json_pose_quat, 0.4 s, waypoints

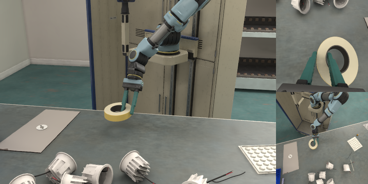R 362 -606 851, 29 -54 -79, -88 -47 0, 30. Camera 1192 -1329 1370, -68 64 -37, 69 73 0
{"arm": {"position": [0.362, -0.606, 0.851], "rotation": [0.165, 0.812, -0.486, 0.276], "gripper": 0.030}}

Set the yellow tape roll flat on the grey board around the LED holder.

{"arm": {"position": [0.265, -0.718, 0.850], "rotation": [0.183, 0.781, -0.534, 0.266], "gripper": 0.027}}
